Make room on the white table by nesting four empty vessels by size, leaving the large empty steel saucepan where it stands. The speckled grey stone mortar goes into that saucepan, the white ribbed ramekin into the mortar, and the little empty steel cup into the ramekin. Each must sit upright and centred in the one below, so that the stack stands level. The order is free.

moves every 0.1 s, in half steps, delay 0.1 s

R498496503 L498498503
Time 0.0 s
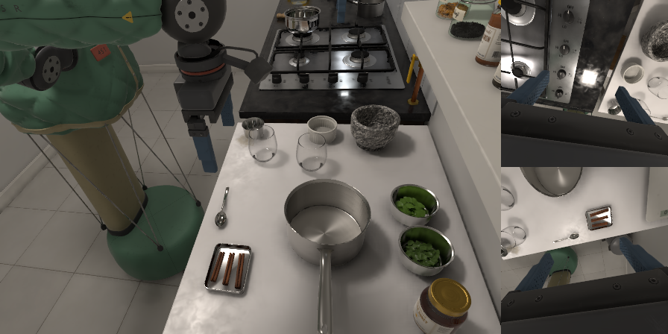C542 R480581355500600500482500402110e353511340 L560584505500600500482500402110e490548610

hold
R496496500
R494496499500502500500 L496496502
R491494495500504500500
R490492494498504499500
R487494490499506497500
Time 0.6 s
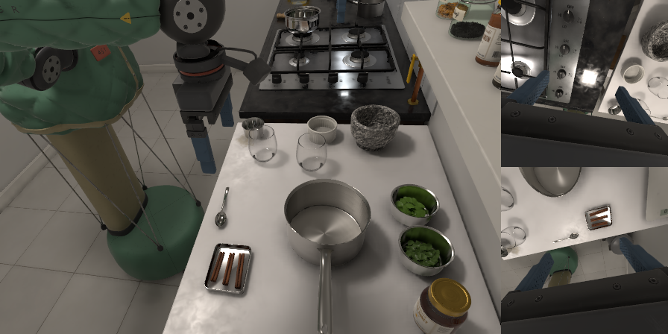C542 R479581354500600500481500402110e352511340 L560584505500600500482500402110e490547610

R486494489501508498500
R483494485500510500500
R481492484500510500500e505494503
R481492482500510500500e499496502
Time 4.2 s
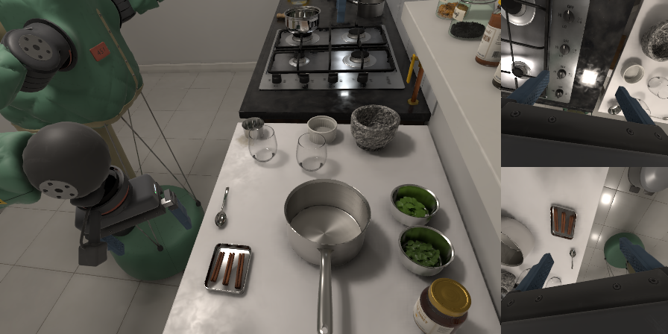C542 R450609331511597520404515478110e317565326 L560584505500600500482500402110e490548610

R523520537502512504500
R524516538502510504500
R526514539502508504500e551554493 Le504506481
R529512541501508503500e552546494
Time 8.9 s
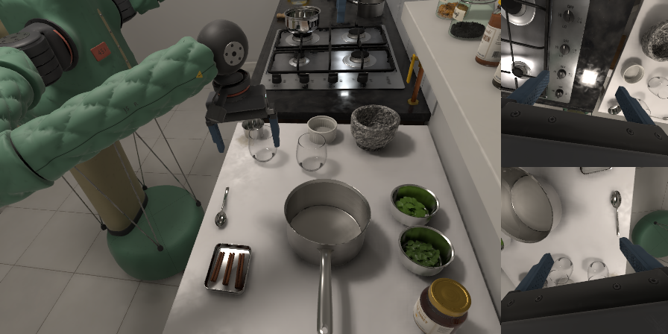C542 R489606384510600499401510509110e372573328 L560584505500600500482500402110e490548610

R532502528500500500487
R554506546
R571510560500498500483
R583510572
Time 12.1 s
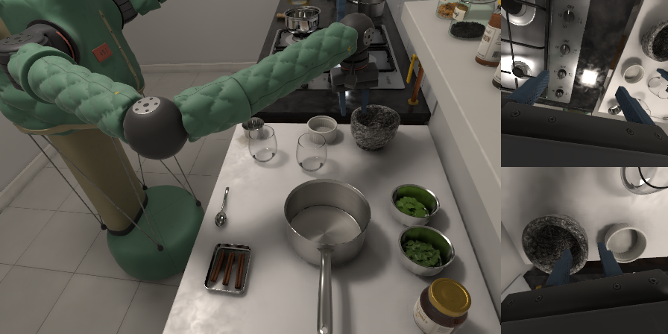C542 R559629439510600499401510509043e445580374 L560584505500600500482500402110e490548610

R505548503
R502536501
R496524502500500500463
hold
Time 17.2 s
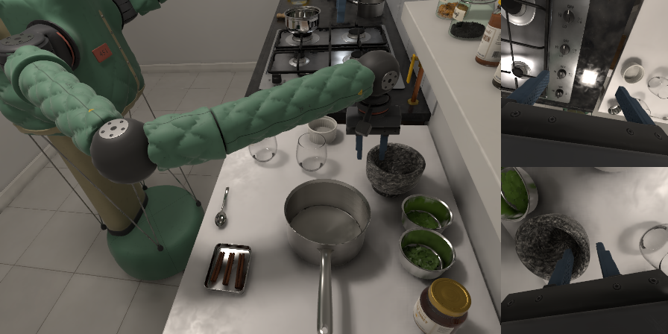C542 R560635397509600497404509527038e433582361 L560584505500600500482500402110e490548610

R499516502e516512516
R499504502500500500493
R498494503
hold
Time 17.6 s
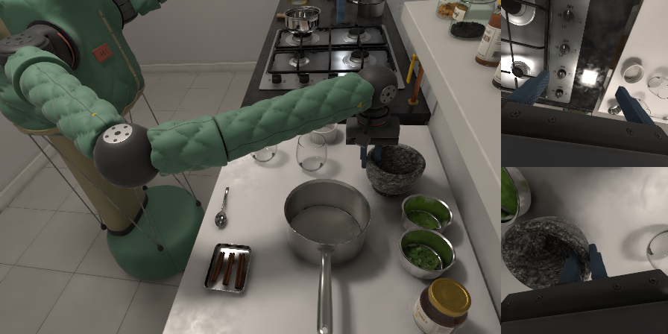C542 R561640397509600497404509527016e433584362 L560584505500600500482500402110e490548610

hold
hold
R500494504499500497490
hold
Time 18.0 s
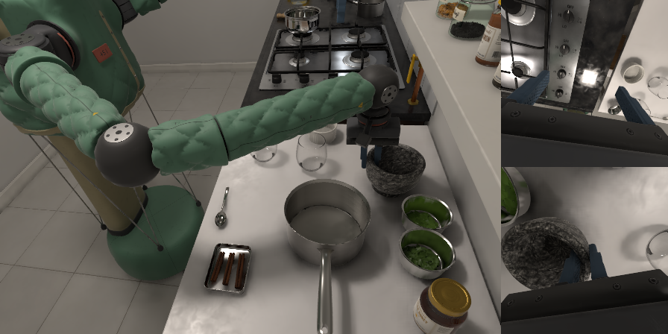C542 R561640397508600498404508527016e433584362 L560584505500600500482500402110e490548610

hold
hold
R501480503
R497462501
R485436494
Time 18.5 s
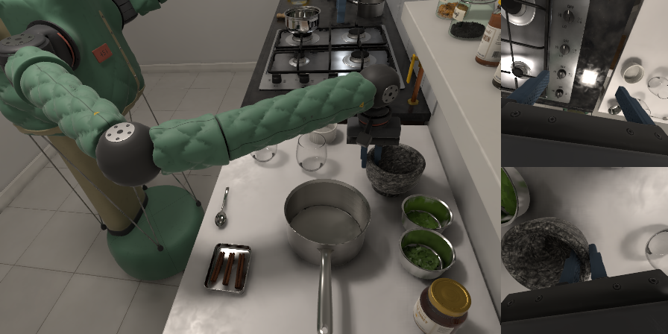C542 R561640397507600498404507527016e434584362 L560584505500600500482500402110e490548610

R471414483
R453394470e476468474
R442392461e464466467 Le508512479
R434398454e457474463
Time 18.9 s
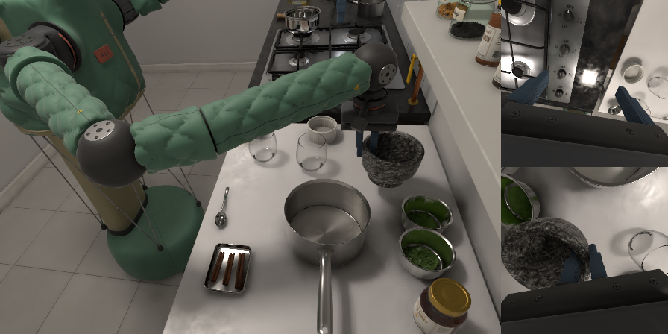C542 R554625393507600498404507527016e429579357 L560584505500600500482500402110e490548610

R430414449e449474461
R421442442e440492456
R414464438e429500451 Le506508478
R409480435e422502452
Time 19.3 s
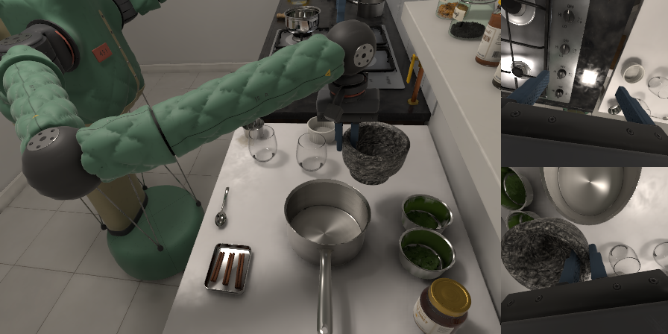C542 R538612381507600498404507527016e415574347 L560584505500600500482500402110e490548610

R408490436e420508455
R416488441e429508463
R427490450e438508471
R447488464e454508480
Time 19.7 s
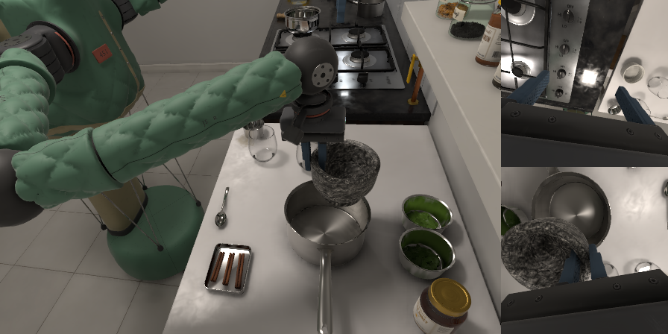C542 R520612368507600498404507527016e396574336 L560584504500600500482500402110e490547610

R465490477e474506489
R483488490e490502497
hold
hold
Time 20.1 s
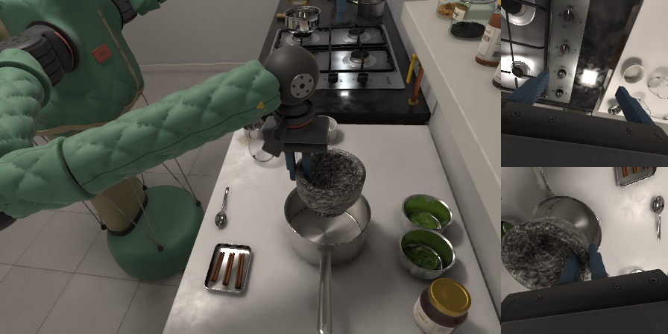C542 R514612363507600498404507527016e388574333 L560584505500600500482500402110e490548611

hold
R498486503498500492500
hold
R499496502e516500505
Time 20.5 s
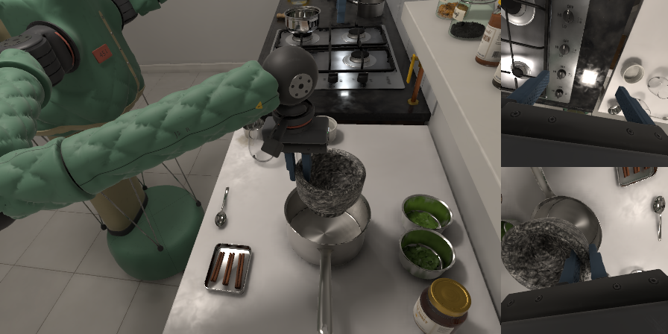C542 R514612363508600498404508527016e387574332 L560584505500600500482500402110e490548610

R497512501e515504506
R497534501e511514504
R497556501e510524503
R499564502e511526504
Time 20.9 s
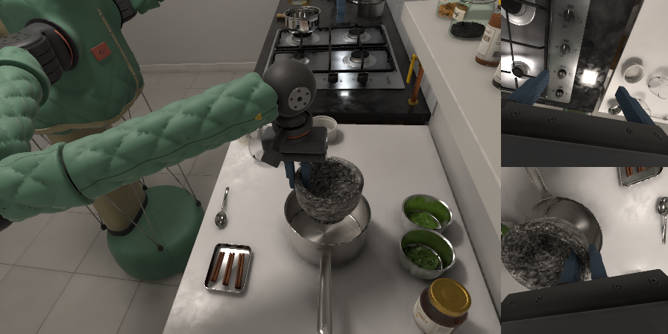C542 R513619363508600498404508527016e386575332 L560584505500600500482500402110e490547611

R497570501e511528504
R496560502e513528505
R496542502e515524506
R498522503e515518506
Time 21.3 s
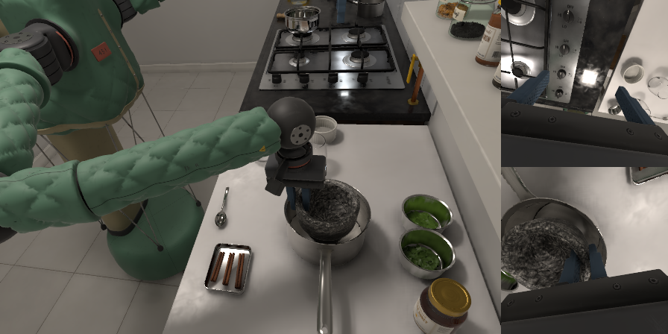C542 R514635363508600498404508527016e386580332 L560584505500600500482500402110e490547611

R498512503e519512507
R498506503e519512507
Re518504506
hold
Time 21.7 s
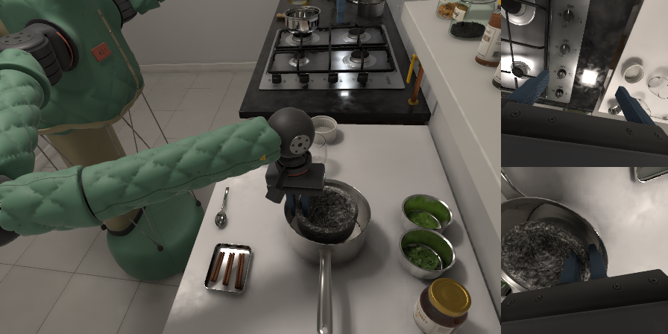C542 R513639363508600497404508527016e386582332 L560584505500600500482500402110e490547611

hold
hold
R502502501498500499511
hold
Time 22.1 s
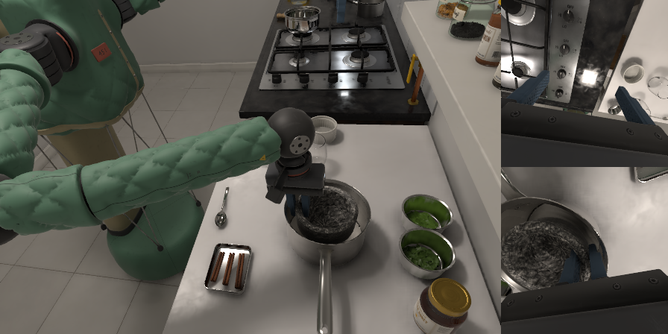C542 R513639363508600498404508527016e386581332 L560584505500600500482500402110e490547610

R502500501499500497500
hold
hold
hold
R496482502
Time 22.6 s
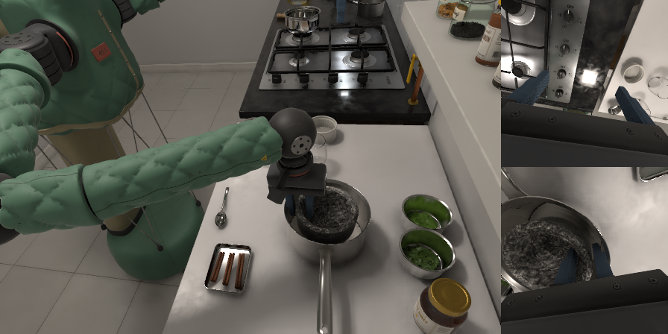C542 R514639363508600498404509527027e386582332 L560584505500600500482500402110e490547610

R494460503
R492432505
R496414511500500500503
R505420538500498500500
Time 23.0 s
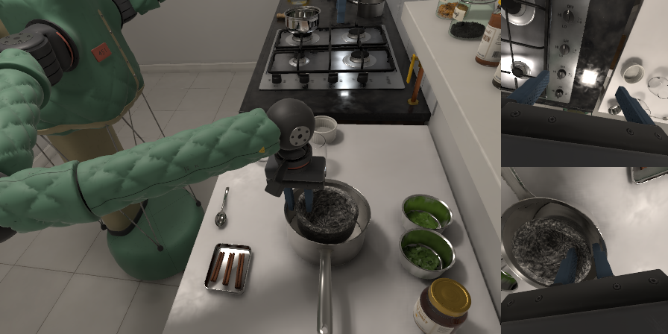C542 R514632363508600498404509527027e385580332 L560584505500600500482500402110e490547610

R518444568499496502505e559484523
R529476593500494504500e572494531
R531494604500492504500e581500536
R529510608501492503500e582506539 L498498503
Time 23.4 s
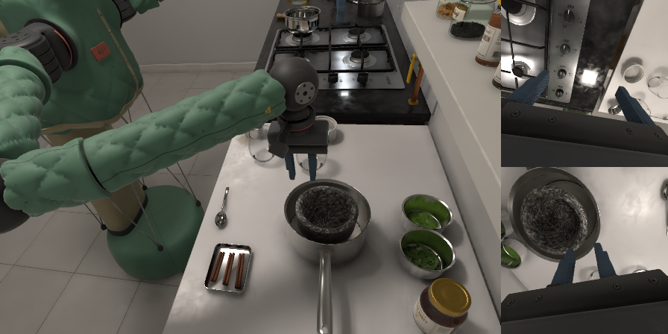C542 R518621378507600498403507524032e397576336 L560584505500600500482500402110e490546610

R530508611501494503505 L496498502
R529504608501494503500
R528504610501492503500
R528508610501492503500
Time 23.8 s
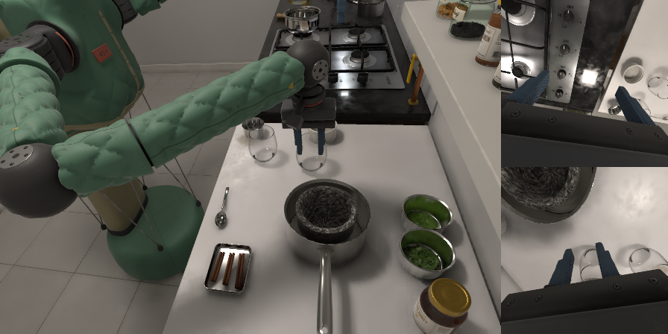C542 R525623400505600498402505519037e411577344 L560584505500600500482500402110e490547610

R530508611501494503505e584510559
R531510609501494503500e584508563
R531508609501492503500e583508565
R528512610501492503500e579510567
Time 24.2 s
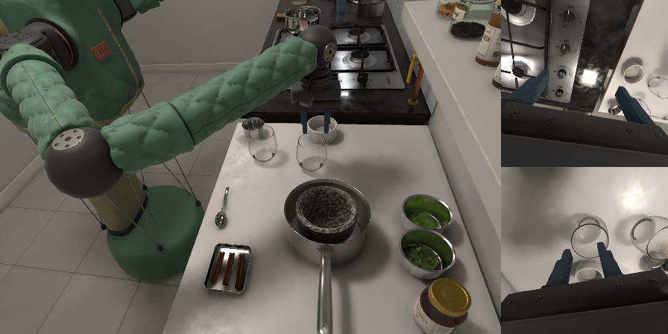C542 R531625420503600499401503515042e422578352 L560584505500600500482500402110e490546610

R529514605501494503500
R528518598502496501500
R521536587502496501503
R515540565
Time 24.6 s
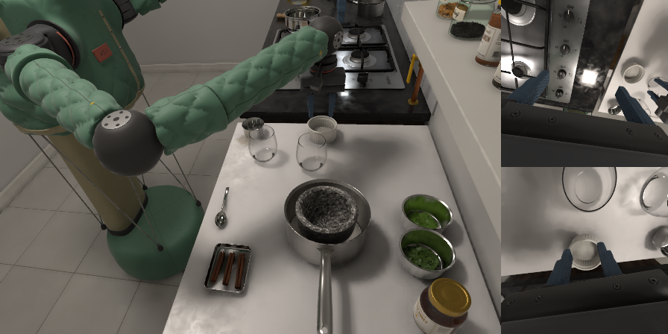C542 R538630444500600500401500510042e438581367 L560584505500600500482500402110e490547610

R510532538
R503518515500500500500
R499504506
hold
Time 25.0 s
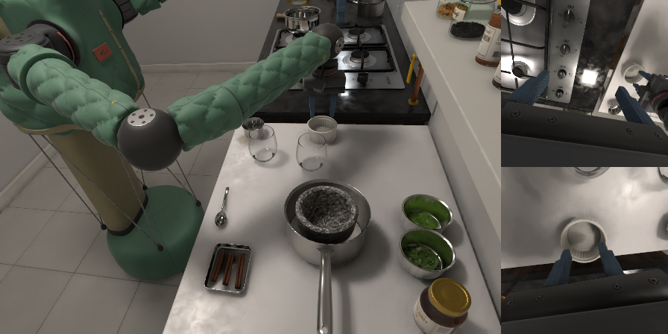C542 R540637451500600500400500509045e441584370 L560584505500600500482500402110e490547610

hold
hold
hold
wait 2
R497498498
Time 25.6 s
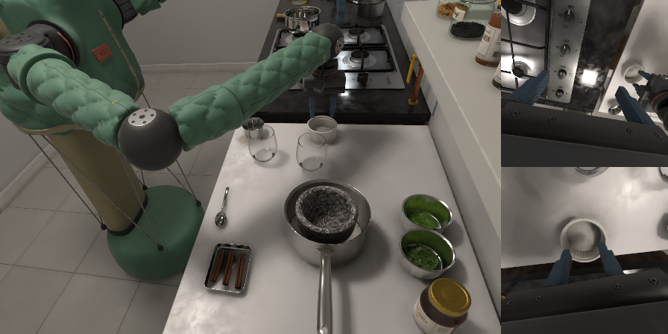C542 R540636451500600500400500509045e442584370 L560584505500600500482500402110e490547610

R498498496
hold
hold
hold
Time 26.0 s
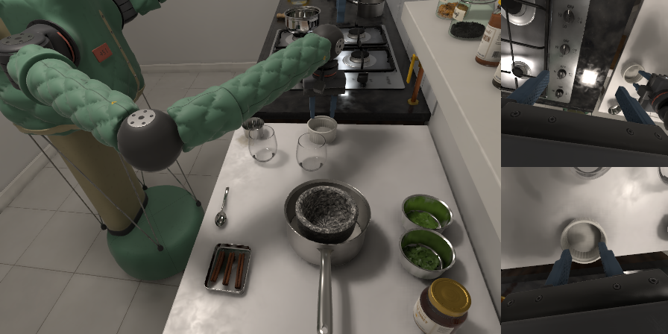C542 R540637450500600500400500509045e441584370 L560584505500600500482500402110e490547610

R499510502
R501526503
R501542503
R501550503
R499548502
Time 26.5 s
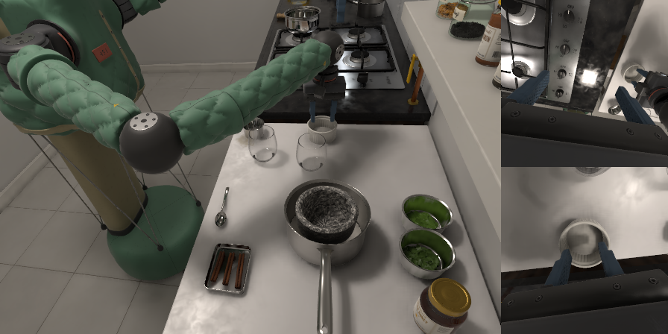C542 R540642451500600500400500509045e441586371 L560584505500600500482500402110e490547610

R499534502
R497516501
R496504502500500500517
hold
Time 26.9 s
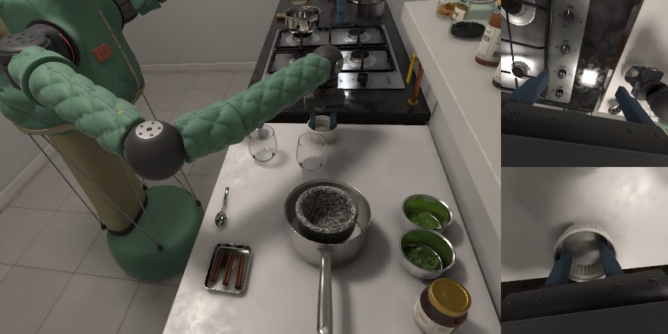C542 R540650451500600500400500509045e441591371 L560584505500600500482500402110e490547610

hold
hold
hold
hold
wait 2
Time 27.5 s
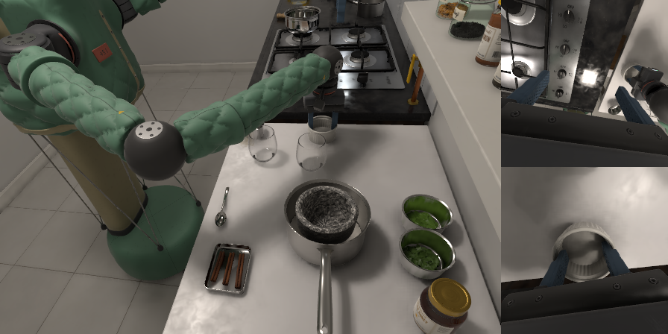C542 R540650451500600500400500509056e441591371 L560584505500600500482500402110e490547610

hold
hold
hold
R499496502
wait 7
R498476503e510490511
R498452503
R499420502
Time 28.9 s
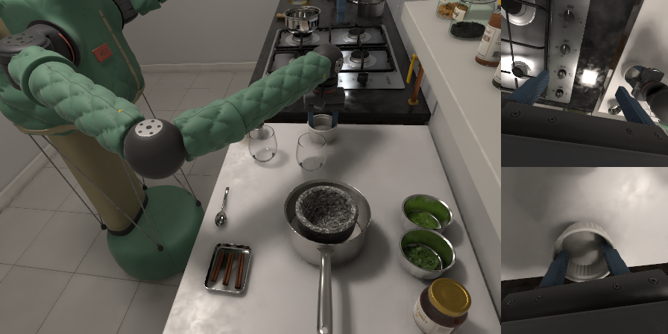C542 R541648451500600500400500509056e442590371 L560584505500600500482500402110e490547610

R497402498
R495390488e505456503
R493396473
R490426438
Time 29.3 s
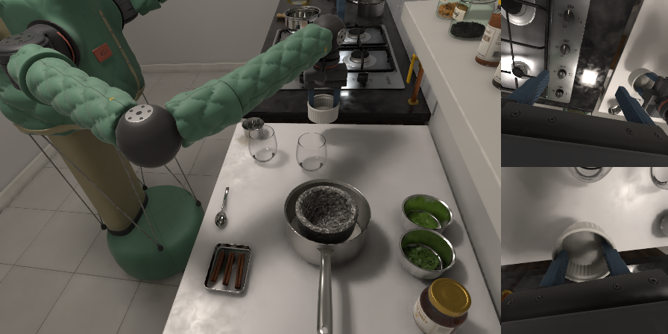C542 R540628449500600500400500509056e441581370 L560584505500600500482500402110e490547610

R484462405
R481486387e458504457
R481496387e457504459
R481498387e456504460 L497496501
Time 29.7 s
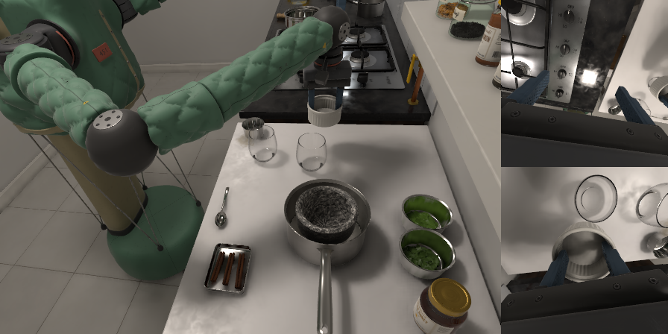C542 R537621427500600500400500509056e430577358 L560584505500600500482500402110e490547610

R481498387e457504463
R481494387e459502467
R479496386e462504470
R482496389
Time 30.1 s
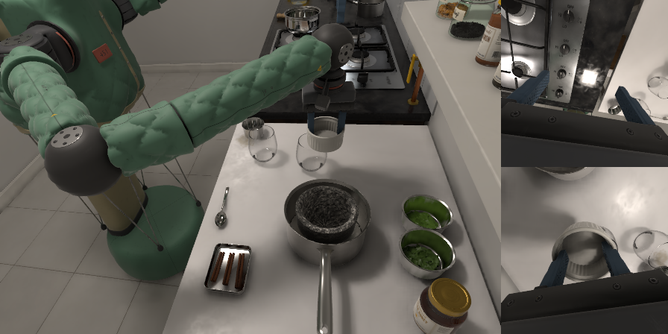C542 R533622405500600500400500509056e421577351 L560584505500600500482500402110e490548610

R482496389
R481498391 L498500503
R483496388e469504482
R481496394e476502486
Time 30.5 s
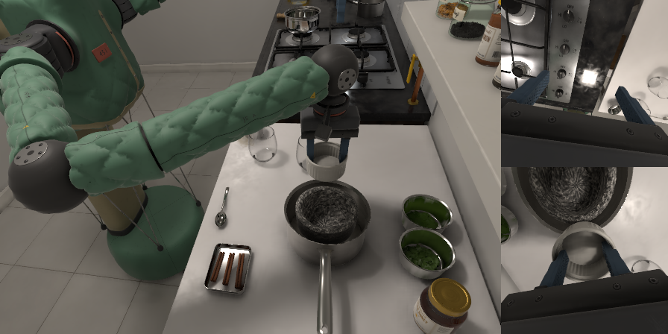C542 R530622381500600500400500509056e410577343 L560584505500600500482500402110e490547610

R483496402e484504491
R486496422e493504496
R490494446e502504501
R494494475e509504505
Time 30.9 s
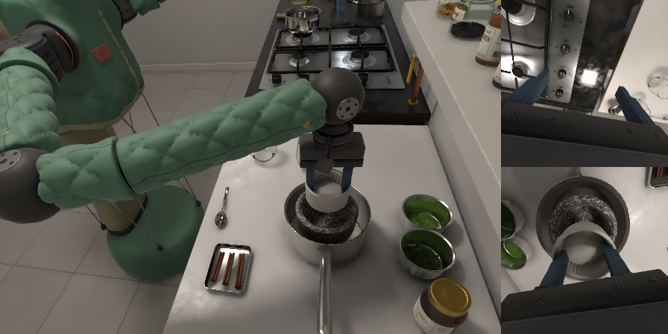C542 R527622362500600500400500509056e402577339 L560584505500600500482500402110e490547610

R497496494
hold
hold
R499512502
R499530502
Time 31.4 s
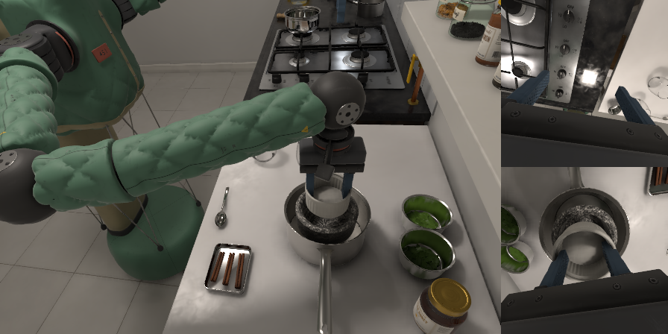C542 R527622359500600500400500509056e401577338 L560584505500600500482500402110e490547610

R499552502
R499562502
R499558502
R498542503e517516510
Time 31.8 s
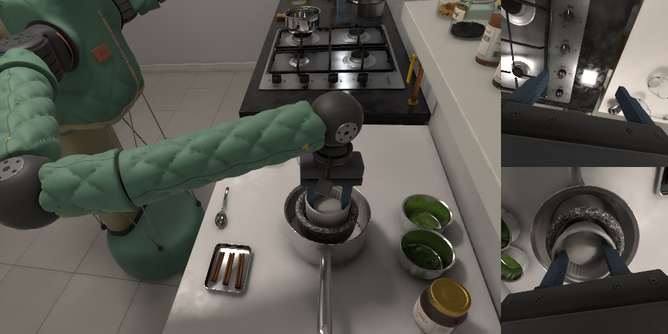C542 R527632359500600500400500509056e401581339 L560584505500600500482500402110e490547610

R498524503 L496496502
R496514502
R498508503
hold
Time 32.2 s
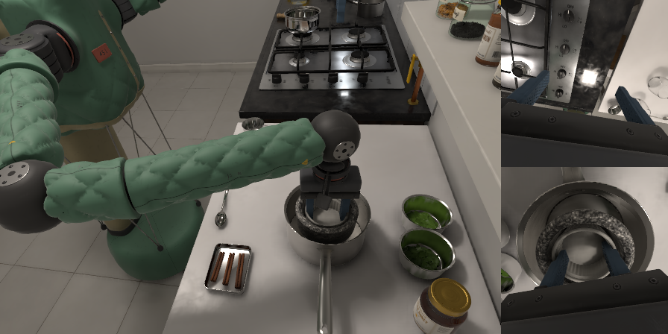C542 R527639359500600500400500509056e401583338 L560584505500600500482500402110e490547610

hold
R499504502
R499502502500500500490
R499502502500500500490
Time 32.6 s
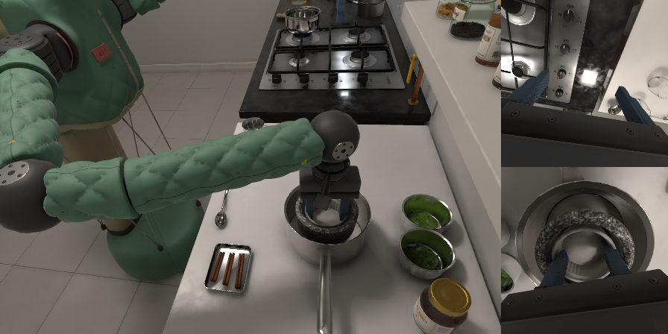C542 R527639359500600500400500509056e401583339 L560584505500600500482500402110e490548610

R499502502500500500490
hold
hold
hold
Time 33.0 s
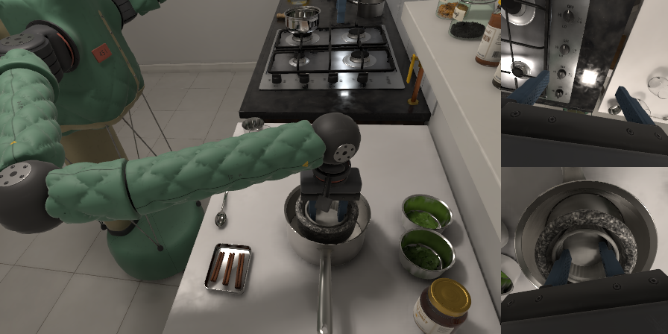C542 R527640359500600500400500509046e401583339 L560584505500600500482500402110e490548610

hold
hold
R498494503500500500497
hold
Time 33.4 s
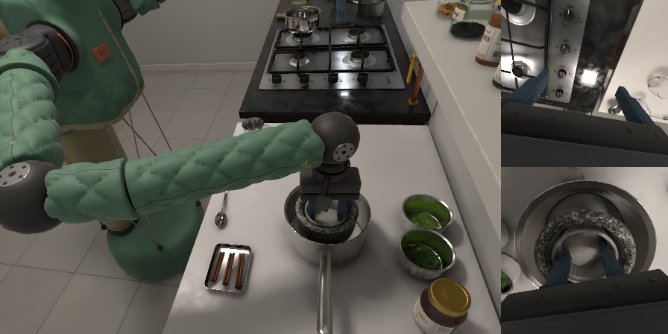C542 R527640359500600500400500509046e401583338 L560584505500600500482500402110e490547610

hold
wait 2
R496496502
hold
hold
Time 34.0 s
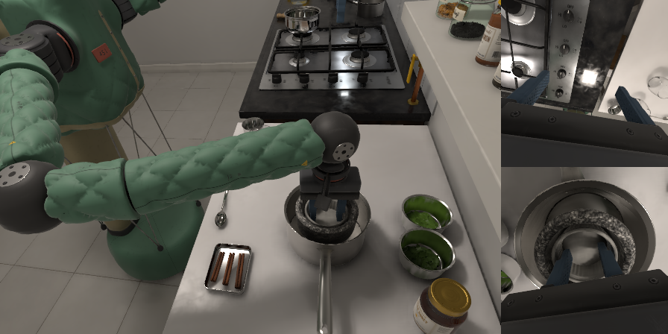C542 R527640359500600500400500509043e401583338 L560584505500600500482500402110e490547610

hold
R499476502
R499454502
R498426503
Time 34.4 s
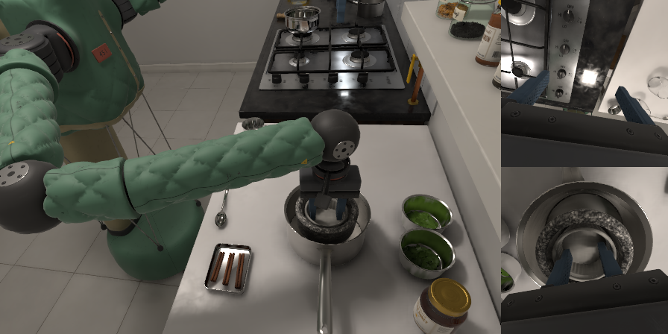C542 R527636359500600500400500509043e401582338 L560584505500600500482500402110e490547610

R496408507
R490402524e520470509
R481416549e517474507
R469450579e512488507
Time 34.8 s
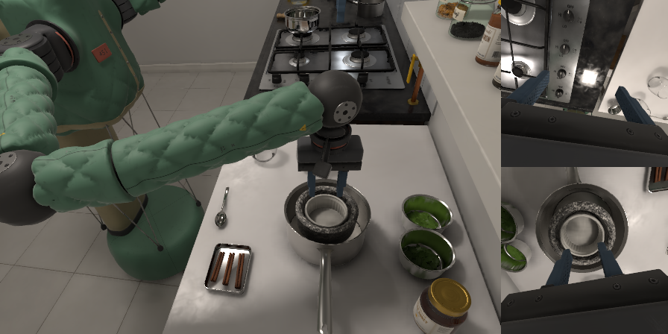C542 R526620362500600500400500509043e401577338 L560584505500600500482500402110e490547610

R460486599500500500497e513504505
R458504607e514512508
R456506611e517510507
R455504613e520506509
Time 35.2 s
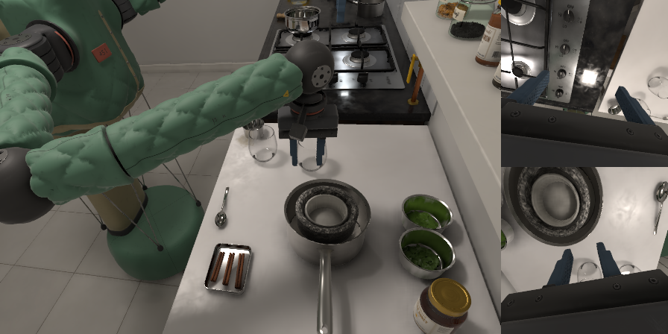C542 R517618385500600500400500509040e399576338 L560584505500600500482500402110e490547610

R456504611500500500496
R457506612
R458506610
R457504609
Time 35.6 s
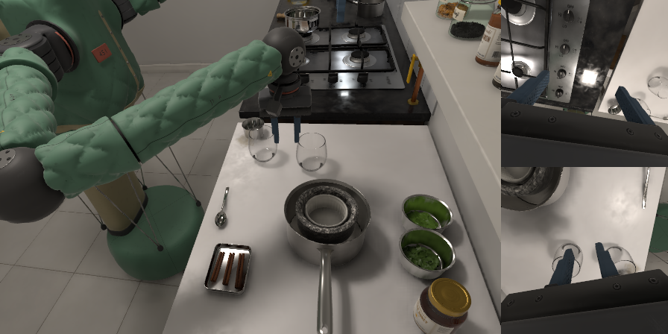C542 R509619405501600499400501509036e401576338 L560584505500600500482500402110e490547610

R456504611502500501497e539504521
R456506611
R456504611
R457504612
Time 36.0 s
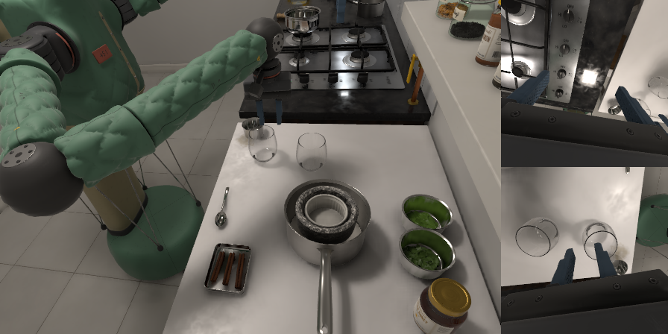C542 R500621428500600500400500509033e407577342 L560584505500600500482500402110e490548610

R457506609500500500496
R457508609
R460516604e557508541
R467540583
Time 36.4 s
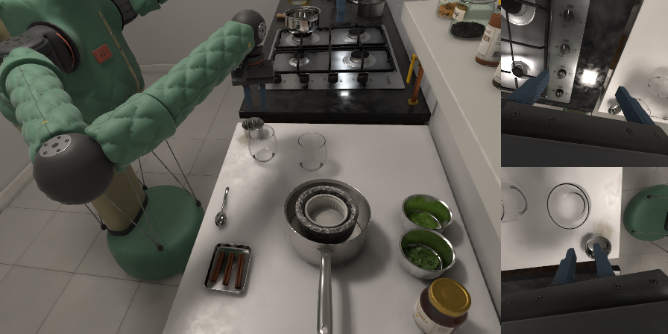C542 R491623450500600499400500509029e417578348 L560584505500600500482500402110e490548610

R474564559
R484564530
R494548510502500501497
R499524502
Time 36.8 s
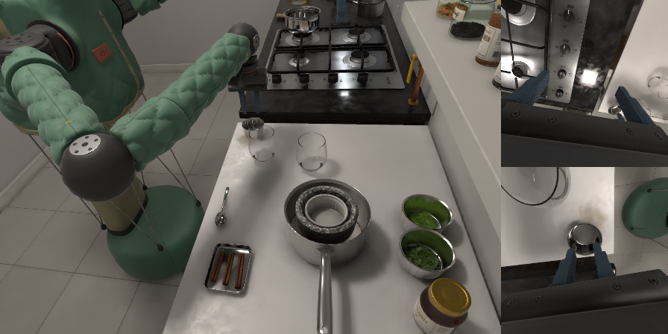C542 R487635461500600500400500509029e423583353 L560584505500600500482500402110e490548610

hold
hold
hold
hold
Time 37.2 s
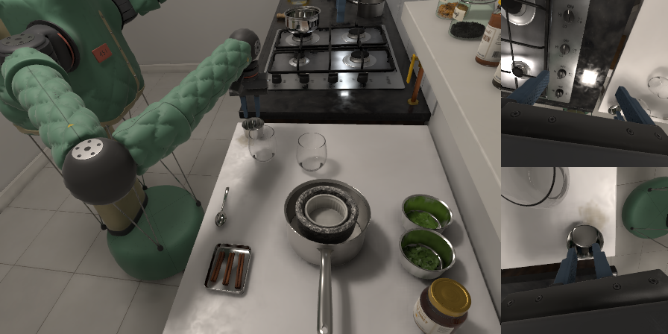C542 R487637461500600500400500509026e423585353 L560584505500600500482500402110e490547610

R499498502
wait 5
R499498502
hold
hold
hold
